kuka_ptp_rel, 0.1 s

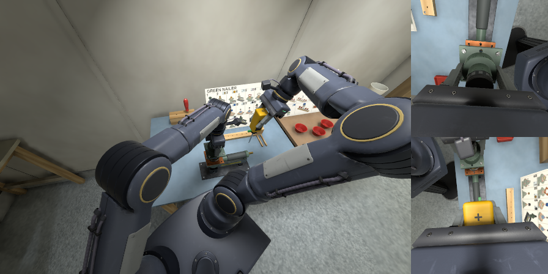R joints -7 -20 -57 96 -7 88 -113, 192 -478 1165, 20 36 -91, 87 -49 -1, 42. L joints -68 66 1 60 -8 74 -47, 263 -308 1052, 0 0 -100, -87 49 0, 68. Torso joints 583. Base. Head -41 53. Camera 28 -52 1589, 46 -39 -80, -65 -76 0

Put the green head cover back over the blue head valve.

R: GRIP(31.8)
L: PTP_REL {A1 0.13, A2 0.29, A3 -0.01, A4 0.89, A5 -0.09, A6 -1.18, A7 0.06}
L: GRIP(57.7)
